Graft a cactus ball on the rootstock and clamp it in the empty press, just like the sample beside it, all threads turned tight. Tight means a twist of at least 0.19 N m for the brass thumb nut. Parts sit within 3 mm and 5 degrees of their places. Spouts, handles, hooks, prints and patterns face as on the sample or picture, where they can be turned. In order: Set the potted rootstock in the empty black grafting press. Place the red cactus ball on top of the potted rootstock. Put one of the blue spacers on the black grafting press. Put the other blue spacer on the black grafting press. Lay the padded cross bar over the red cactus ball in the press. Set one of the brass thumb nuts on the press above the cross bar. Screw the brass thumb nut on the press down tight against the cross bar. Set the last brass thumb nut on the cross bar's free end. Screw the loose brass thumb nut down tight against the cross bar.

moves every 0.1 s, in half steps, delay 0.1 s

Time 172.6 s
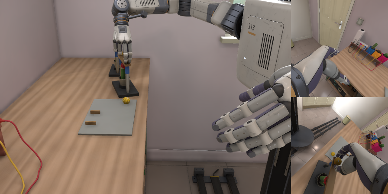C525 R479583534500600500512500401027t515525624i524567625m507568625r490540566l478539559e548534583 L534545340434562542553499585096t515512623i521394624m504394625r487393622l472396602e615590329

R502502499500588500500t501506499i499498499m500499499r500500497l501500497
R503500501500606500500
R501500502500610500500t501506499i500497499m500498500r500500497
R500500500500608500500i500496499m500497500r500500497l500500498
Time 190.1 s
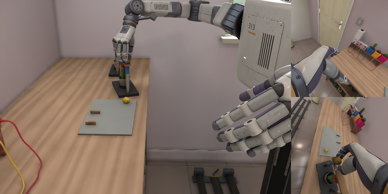C525 R479584534501600501448501415025t514527624i524567625m506567625r490540563l479539556e563542589 L534545340434562542553499585096t515512623i521394624m504394625r487393622l472396602e615590329

R502500499501602502500i499497499r500501498l500501498
R502500499501602502500t502507499r500501498l500501498
R500500500500604500500r500501498
R499500498500608500500m500496499r500501498
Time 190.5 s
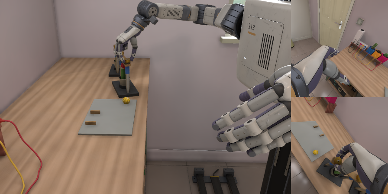C525 R479584534500600500405500467024t514528624i524567625m506567625r490541559l478541554e569546590 L534545340434562542553499585096t515512623i521394624m504394625r487393622l472396602e615590329

R499500498502610499500
R499500498502612499500
R499500498502612499500e400446462
R500500500503612501500
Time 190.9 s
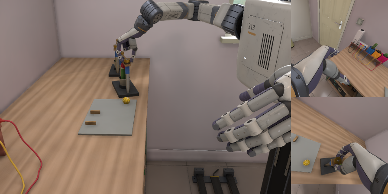C525 R479584534500600499408501539024t515527624i523567625m506566625r490542558l478541553e558540587 L534545340434562542553499585096t515512623i521394624m504394625r487393622l472396602e615590329

R500500500503612498500e395444444
R500502500503612498500
R498500501503610498500e416458440
R498500501502610499500
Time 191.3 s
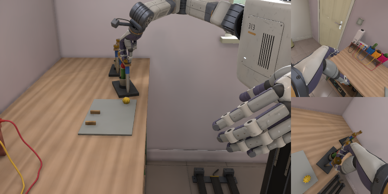C525 R479584534499600499459501591024t515527624i523567625m506566625r490542558l478541553e539530578 L534545340434562542553499585096t515512623i521394624m504394625r487393622l472396602e615590329

R500500500501604497500e443468449
R500500500501590497500e457468456
R500500500501560497500
R501500502502530499500
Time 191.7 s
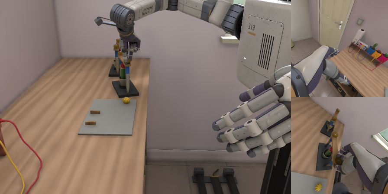C525 R479584534499600499526501597024t515527624i523566625m506566625r490542558l478541553e528524568 L534545340434562542553499585096t515512623i521394624m504394625r487393622l472396602e615590329

R501500502
hold
hold
R500500500500494500500t501505499i500498500m500498499l500500499
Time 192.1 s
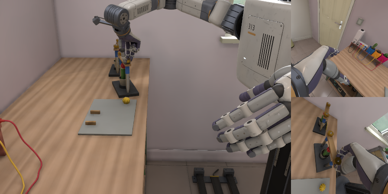C525 R479584534500600500538500592024t515527624i523566625m506566625r490542558l478541553e526523567 L534545340434562542553499585096t515512623i521394624m504394625r487393622l472396602e615590329

R500500500500484500500t500501500i500499500m500499500l500500499
R499500503500450500500t500499500i500501500m500501500l500500501e521494518
R499500503500416500500t500497500i500503500m500504500l500500501
R500500500500392500500t500496500i500505500m500505500
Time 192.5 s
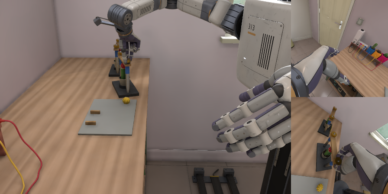C525 R479584534500600500518500598027t515525625i523567625m506566625r490542558l478541553e527523568 L534545340434562542553499585096t515512623i521394624m504394625r487393622l472396602e615590329

R503500501500388500500i500502500
R500500500500388500500i500501500m500502500r500500502l500500502
R500500500500388500500i500501500m500501500r500500504
R500500500500388500500l501498504
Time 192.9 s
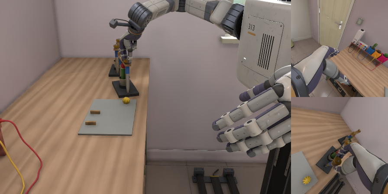C525 R479584534500600500446500584034t515522625i523570625m506571625r490542559l478541554e540528578 L534545340434562542553499585096t515512623i521394624m504394625r487393622l472396602e615590329

R503500501500388500500r500500503
R501500502500386500500l500500502
R500500500498388501500r500500502l500500502
R498500501498392501500
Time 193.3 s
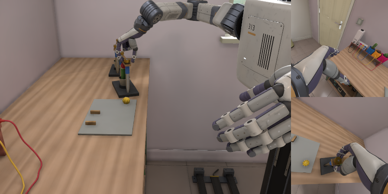C525 R479584534501600501403500524035t515522625i524571625m506571625r490542563l478540558e559540587 L534545340434562542553499585096t515512623i521394624m504394625r487393622l472396602e615590329

R498500501498396501500r500500502
R498502501497396499500r500499501l501500501e527520504
R500500500497396499500r500499501
R500500500497396499500
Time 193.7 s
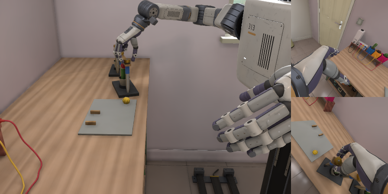C525 R479584534500600500411501455035t515522625i524571625m506571625r490541565l479539559e569547590 L534545340434562542553499585096t515512623i521394624m504394625r487393622l472396602e615590329

R498500501500394500500r500499501
R498500501500392500500
R499500498500388500500
R500500500498396501500
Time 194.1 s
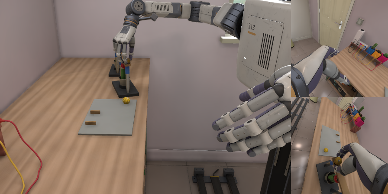C525 R479584534501600501462501408035t515522625i524571625m506571625r490540566l479539560e562542588 L534545340434562542553499585096t515512623i521394624m504394625r487393622l472396602e615590329

R499500498498408501500
R500500500498436501500
R499498498500466500500
hold
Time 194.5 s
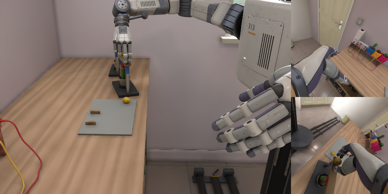C525 R479584534500600500515500401035t515522625i524571625m506571625r490540566l479539560e549535584 L534545340434562542553499585096t515512623i521394624m504394625r487393622l472396602e615590329

hold
hold
Rt500506500i500496500m500495500
R501502502500502500500
R501500502500512500500t500506500i500495500m500495500
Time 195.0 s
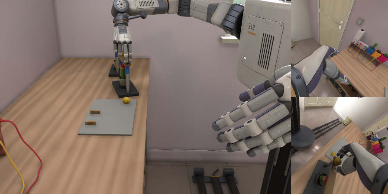C525 R479584534500600500517500401032t515523625i524571625m506570625r490540566l479539560e547534583 L534545340434562542553499585096t515512623i521394624m504394625r487393622l472396602e615590329

R500500500500528500500t500503499i500500499m500500499
R500500500500558500500t501506498i500499499m500498499r500500498l500500498
R502500499500588500500t501507498r500500497
R502500499500606500500i500498500r500500497l500500497
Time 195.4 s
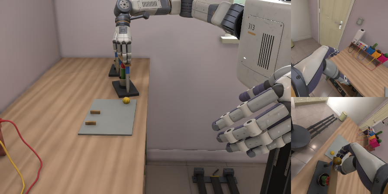C525 R479584534500600500498500400025t514527624i524567624m506567625r490540565l479539559e552536585 L534545340434562542553499585096t515512623i521394624m504394625r487393622l472396602e615590329

R502498499500610500500m500498499r500500497
R502500499501608502500m500497499r500500497l501501498e560540511
R501500497501604502500r500500497l501501498
R499500498499600503500i499497500r500500497l500501498
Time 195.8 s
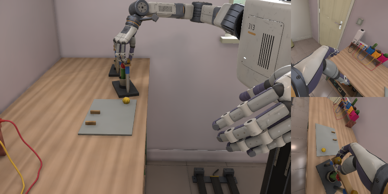C525 R479584534501600501433501426024t514528624i524567625m507567625r490540561l479540556e566544589 L534545340434562542553499585096t515512623i521394624m504394625r487393622l472396602e615590329

R499500498498602501500r500501498l500500498
R499500498500602500500
R499500498502604499500r499501499l500501498
R499500498500608500500
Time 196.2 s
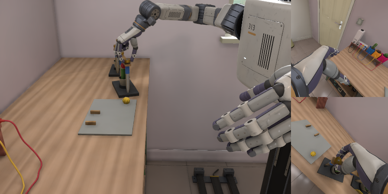C525 R479584534501600500401500484024t514528624i523567625m507567625r491541559l479540553e568545590 L535545340434562542553499585096t515512623i521394624m504394625r487393622l472396602e615590329

R500500500500610500500
R498500501502612499500e402446463
R498500501502612499500
R498498501502612499500
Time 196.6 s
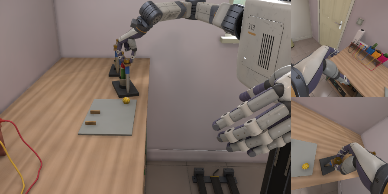C525 R479585534500600499415501553024t514528624i523567625m507567625r490541558l478542552e554538586 L534545340434562542553499585096t515512623i521394624m504394625r487393622l472396602e615590329

R500500500502612499500e402454440
R498500501501612497500
R498500501501612497500e423470440
R500500500501604497500e439470446
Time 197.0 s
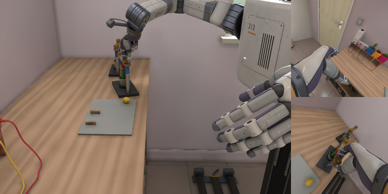C525 R479584534499600499474501597024t514527624i523566625m507566625r490541558l478542552e536529575 L534545340434562542553499585096t515512623i521394624m504394625r487393622l472396602e615590329

R501500502501592497500e456464454
R501498502501566497500t502508499r500501499
R501498502501534497500
hold
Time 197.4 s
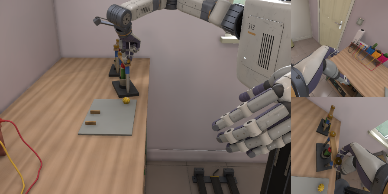C525 R479584534499600500534500594024t514527624i523566625m507566625r490542558l478542552e527523567 L534546340434562542553499585096t515512623i521394624m504394625r487393622l472396602e615590329

hold
R501500502500496500500t502506499m500498500
R501500502500484500500t500502500i500499500m500499500
R501500502500450500500t500499500i500501500m500501500e522494519
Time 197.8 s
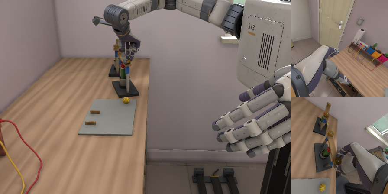C525 R479584534500600500537500593024t514527625i523566625m507566625r490542557l478542552e526523567 L534545340434562542553499585096t515512623i521394624m504394625r487393622l472396602e615590329

R501500502500414500500t500497500i500504500m500504500
R501500502500394500500t500496500i500505500m500506500
R501500502500388500500m500504500
R500500500500386500500t500497500m500501500r500500502l500499502
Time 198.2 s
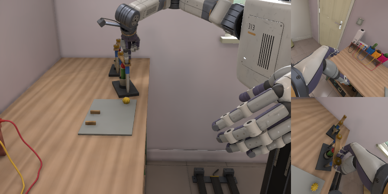C525 R479584534500600500491500600031t514524625i523570625m507570625r490542557l478542552e532524572 L534545340434562542553499585096t515512623i521394624m504394625r487393622l472396602e615590329

R499500498500386500500t500499499l500498503
R502500499500388500500r500498506l500499502
R500500500498388501500t501500500m500501500l501498503
R501500502498386501500r500500503l501498503
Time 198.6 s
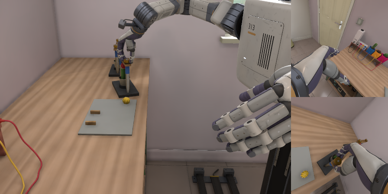C525 R479584534501600500425500566034t514522624i523571625m507571625r490541560l478540554e549534583 L534545340434562542553499585096t515512623i521394624m504394625r487393622l472396602e615590329

R501500502498388501500r500500502l501499503
R501500502500392500500r500500502
R498500501498396501500r500500502l500500501e545534507
R497500499497398499500l500500501
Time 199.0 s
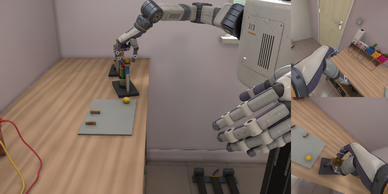C525 R479584534501600501400501496035t515521625i523571625m507572625r490540564l479538558e566545589 L534545340434562542553499585096t515512623i521394624m504394625r487393622l472396602e615590329

R498500501497398499500r500500501
R498500501498394501500l500501501
R498500501498394501500
R497500499498392501500
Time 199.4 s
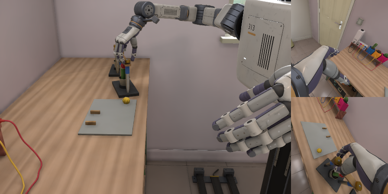C525 R479585534501600500425501434035t515521625i523571625m507572625r490541566l479539559e567546589 L534545340434562542553499585096t515512623i521394624m504394625r487393622l472396602e615590329

R500500500500390500500
R500498500500396500500
R500500500500408500500
R499500498498434501500
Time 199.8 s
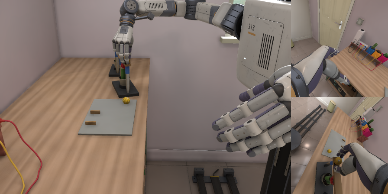C525 R479584534500600500487500401035t515521625i523571625m507572625r490541566l478539559e555538586 L534545340434562542553499585096t515512623i521394624m504394625r487393622l472396602e615590329

R499500498500466500500
R502500499500490500500
hold
hold
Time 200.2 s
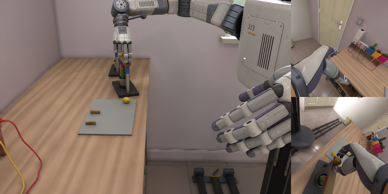C525 R479584534500600500517500402035t515521625i523571625m507572625r490541566l478539559e547535583 L534545340434562542553499585096t515512623i521394624m504394625r487393622l472396602e615590329

Rt500506500i500495500m500496500
R498500501500504500500
R498500501500512500500t500506500i500495500m500496500
R500500500500528500500t500501499i501500500m500501500
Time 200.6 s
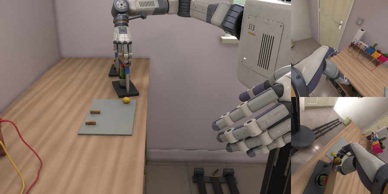C525 R479584534500600500517500401028t515525625i523568625m507569625r490541566l478539559e548535583 L534545340434562542553499585096t515512623i521394624m504394625r487393622l472396602e615590329

R502500499500558500500t500505499i500498500m500499500r500500499l501500499
R503500501500588500500t501504499r500500497l501500498
R501500502500606500500t501505499l501500497
R500500500500610500500i500497499m500498500r500500497
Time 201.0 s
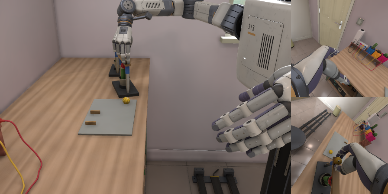C525 R479585534500600500482500402025t514527624i524567626m507568625r490541565l479539558e556539587 L534545340434562542553499585096t515512623i521394624m504394625r487393622l472396602e615590329

R499500498500608500500l500501498e560536511
R501500497500604500500t501504499i499496499r500501498
R500498500500602500500t501505499r500501498l500501499
R500500500500600500500t501507499m500498499r500501498l500500499
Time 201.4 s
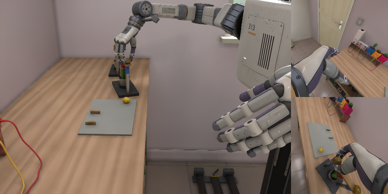C525 R479585534501600500421501438025t514527624i524566625m507567625r490541562l479540555e568545589 L534545340434562542553499585096t515512623i521394624m504394625r487393622l472396602e615590329

R500500500501604502500r500501498l500500498
R500500500501604502500i500495499
R500500500500608500500r500500498l500501499
R498500501500610500500i499495499
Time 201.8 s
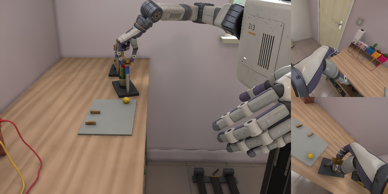C525 R479585534500600500400500502024t514528624i524567626m507567625r490542559l478540554e566544589 L534545340434562542553499585096t515512623i521394624m504394625r487393622l472396602e615590329

R498500501500610500500
R498498501500610500500e396444453
R498500501500612500500
R498498501502612499500
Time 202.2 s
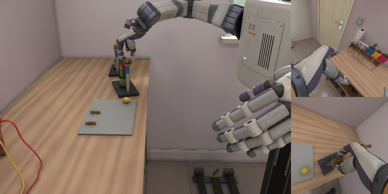C525 R479585534500600499427501568024t515528624i524567626m507567625r490542558l478541553e549535584 L534545340434562542553499585096t515512623i521394624m504394625r487393622l472396602e615590329

R500500500502612499500i500497499e412464438
R500500500502612499500
R501498502500604500500e447466451
R501500502500592500500t502507498e462464460
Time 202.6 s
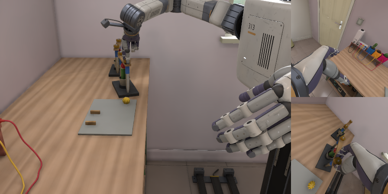C525 R479585534500600500492500600024t514527625i524566625m507566625r490542558l478541553e532527573 L534546340434562542553499585096t515512623i521394624m504394625r487393622l472396602e615590329

R501498502500564500500
R501500502500532500500
hold
hold
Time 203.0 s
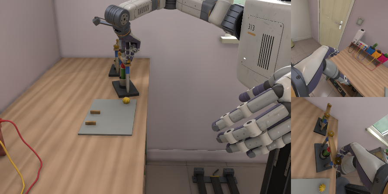C525 R479585534500600501537500593024t515527624i524566625m507566625r490542558l478541553e526523567 L534546340434562542553499585096t515512623i521394624m504394625r487393622l472396602e615590329

R501498502499496498500t501506499m500499500
R501500502499484498500t500502500i500499500m499500500
R501500502500450500500t500499500i500501500m500501500e518500517
R501500502498414501500t500497500i500504500m500504500
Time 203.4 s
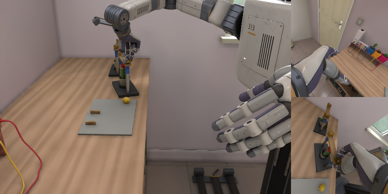C525 R479585534500600500535500594025t515526624i524566625m506566625r490542558l478541553e526523567 L534545340434562542553499585096t515512623i521394624m504394625r487393622l472396602e615590329

R501498502500392500500t500496500i500505500m501505500
R501500502500388500500m500503500e570522557
R500500500500386500500i500502500
R501502497500386500500m500501500r500500502l500500502
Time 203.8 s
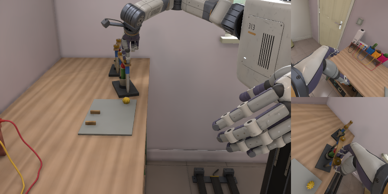C525 R479584534500600500472500596033t515522625i524571625m507571625r490542558l478541553e536525575 L534545340434562542553499585096t515512623i521394624m504394625r487393622l472396602e615590329

R501500497500386500500
R500500500498388501500r500497504l501498503
R501500502498388501500r500498504l501498503
R501500502498388501500l501499503
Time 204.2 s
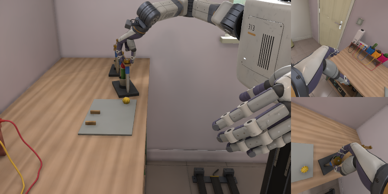C525 R479585533501600500414501550035t515522625i524572625m507572625r490541561l478540555e554537586 L534545340434562542553499585096t515512623i521394624m504394625r487393622l472396602e615590329

R499500503498392501500r500500502l500500502
R498500501498394501500r500500502l500500502
R498500501498396501500
R498500501498396501500r500501501
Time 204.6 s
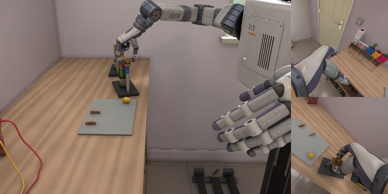C525 R479585534501600501402501480035t515522625i524572625m507572625r490539565l479539559e568547589 L534545340434562542553499585096t515512623i521394624m504394625r487393622l472396602e615590329

R498500501498396501500r500501501
R498498501498394501500
R500500500500392500500
R500500500500388500500
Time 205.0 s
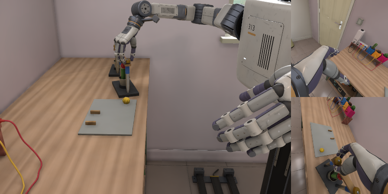C525 R479585534500600500438500421035t515522625i524572625m507572625r490540566l479539559e565544589 L534545340434562542553499585096t515512623i521394624m504394625r487393622l472396602e615590329

R499500498500396500500e421450473
R499498498498408501500
R499500498500436500500
R500500500500466500500
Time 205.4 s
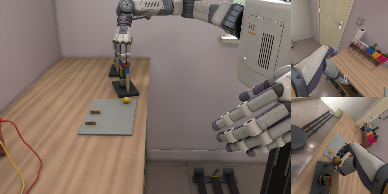C525 R479584534500600500502500400035t515522625i524572625m507572625r490540566l479539559e551536585 L534545340434562542553499585096t515512623i521394624m504394625r487393622l472396602e615590329

hold
hold
hold
Rt500506500i499495500m500496500
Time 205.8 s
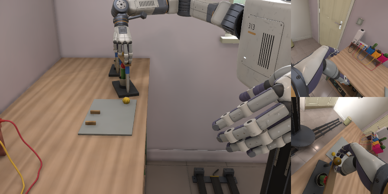C525 R479584534500600500517500402035t515522625i524572625m507572625r490540566l479539559e547534583 L534545340434562542553499585096t515512623i521394624m504394625r487393622l472396602e615590329

R500502500500504500500
R500500500500512500500t500505500i500495500m500496500
R501500502500528500500t500502499i500499500m499500500
R500500500500558500500t501504499r500500498l500500498
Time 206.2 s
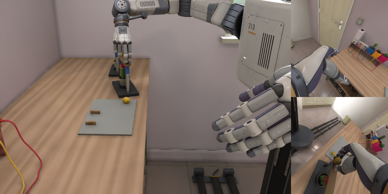C525 R479584534500600500512500401026t515526625i524567626m507568625r490540566l479539559e548534583 L534545340434562542553499585096t515512623i521394624m504394625r487393622l472396602e615590329

R502502499500588500500t501505499i499497499m500499500r500500497
R502500499500606500500l501500497
R502500499500610500500r500500497e577546520
R500500500500608500500r500501498l500501498
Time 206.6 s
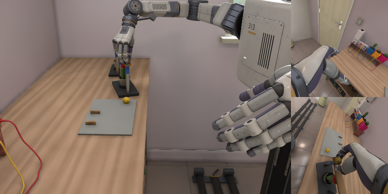C525 R479585534500600501456501410025t514527624i523567625m506568625r490540563l479539557e560540588 L534545340434562542553499585096t515512623i521394624m504394625r487393622l472396602e615590329

R500500500498604501500m500498499
R500500500500602500500
R500500500500602500500e504506500
R499500498500604500500
